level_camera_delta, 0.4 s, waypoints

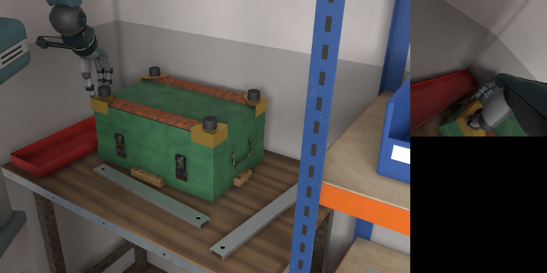R -288 434 1125, 0 100 -1, 28 1 96, 43, tips 15 18 124, 21 76 125, 4 76 125. Base. Camera 634, 0 46 89, 100 1 0

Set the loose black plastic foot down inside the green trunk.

R526498492500507500501t500500500i500500500m500500500 B500500500
